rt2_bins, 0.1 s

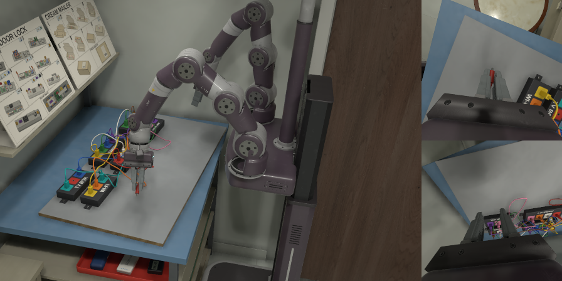R 335 -259 206, 25 -3 -97, 9 100 0, 36. L 421 277 116, -6 34 -94, 99 16 0, 12. Base. Camera -17 1504 1074, 13 -85 -51, -98 -19 6

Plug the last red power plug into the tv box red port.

0 128 128 128 128 128 128 156 129 127 129 117 126 136 233 128 128 128
